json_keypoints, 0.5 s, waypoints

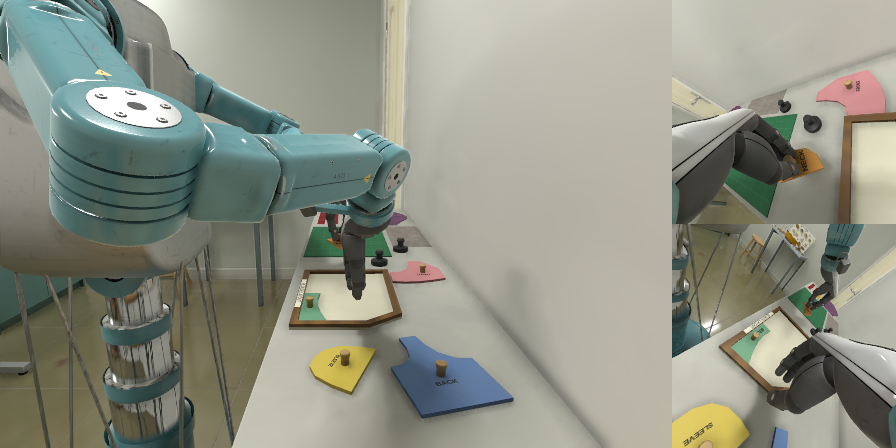R 409 -185 87, 0 -4 -100, 9 100 -4, 24, tips 15 27 125, 21 66 126, 4 66 125. L 429 155 85, 1 0 -100, -79 -62 -1, 8, tips 15 -33 125, 21 -55 127, 4 -56 125. Base. Camera 308 -752 319, 12 97 -22, 99 -13 -1
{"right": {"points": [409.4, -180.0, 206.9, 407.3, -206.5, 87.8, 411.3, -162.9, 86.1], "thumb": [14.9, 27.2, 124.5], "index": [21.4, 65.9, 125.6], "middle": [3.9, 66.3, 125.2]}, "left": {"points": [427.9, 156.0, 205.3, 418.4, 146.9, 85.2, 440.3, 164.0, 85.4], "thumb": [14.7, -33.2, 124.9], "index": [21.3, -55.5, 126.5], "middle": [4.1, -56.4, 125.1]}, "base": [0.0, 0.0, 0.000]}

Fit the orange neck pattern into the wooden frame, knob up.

{"right": {"points": [480.5, -281.0, 206.4, 477.7, -304.7, 86.7, 483.5, -261.3, 86.0], "thumb": [15.0, 26.7, 124.5], "index": [21.5, 65.8, 125.6]}, "left": {"points": [436.6, 140.8, 205.3, 430.1, 135.7, 85.1, 449.3, 141.3, 85.5], "thumb": [15.7, -38.7, 122.9], "index": [21.3, -50.8, 124.7], "middle": [4.2, -55.7, 124.7]}, "base": [-0.1, 0.1, 0.000]}
